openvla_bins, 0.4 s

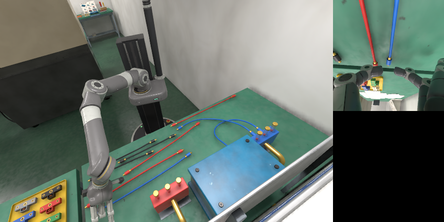R -315 435 698, -27 83 49, 49 56 -67, 25, tips 0 -26 158, 30 124 157, 0 23 160, -30 121 160. Base. Camera 811, -12 -71 -70

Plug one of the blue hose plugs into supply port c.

121 135 126 130 130 132 42 128 128 128 128 128 128 128 128 128 128 128 128 128 128 128
